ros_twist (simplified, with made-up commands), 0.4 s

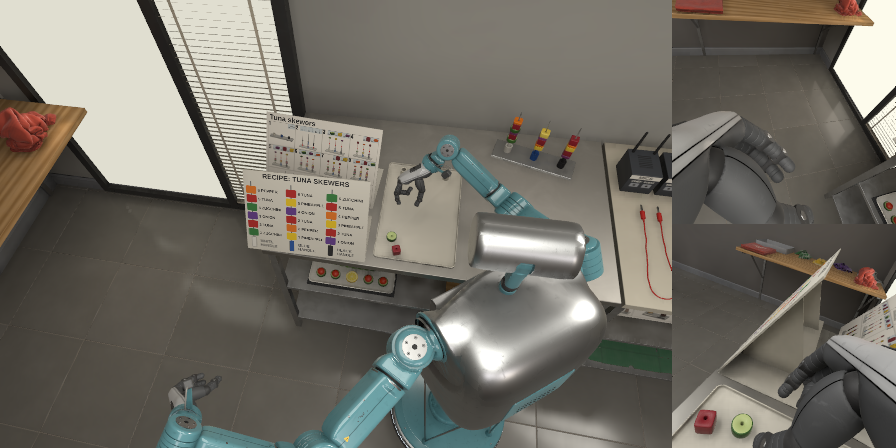R 522 -56 165, -37 26 -89, 60 80 -2, 26, tips 15 18 124, 15 75 126, 6 44 74. L 218 684 340, 37 -64 -67, -52 -74 42, 36, tips 15 -21 125, 21 -72 126, 4 -72 125. Base. Camera -176 470 1433, 49 -19 -85, -45 -89 -6

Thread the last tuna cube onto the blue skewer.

right_twist: {linear: {x: -0.090, y: 0.107, z: -0.170}, angular: {x: 0.05, y: 0.01, z: 0.66}}
right_gripper: {position: 0.026}
right_thumb: {thumb_x: 0.000, thumb_y: 0.000, thumb_z: 0.000}
right_index: {index_x: 0.000, index_y: 0.000, index_z: 0.000}
right_middle: {middle_x: 0.000, middle_y: 0.000, middle_z: 0.000}
left_twist: {linear: {x: 0.000, y: 0.000, z: 0.000}, angular: {x: 0.00, y: 0.00, z: 0.00}}
left_gripper: {position: 0.036}
left_thumb: {thumb_x: 0.000, thumb_y: 0.000, thumb_z: 0.000}
left_index: {index_x: 0.000, index_y: 0.000, index_z: 0.000}
left_middle: {middle_x: 0.000, middle_y: 0.000, middle_z: 0.000}
cmd_vel: {linear: {x: 0.000, y: 0.000}, angular: {z: 0.000}}
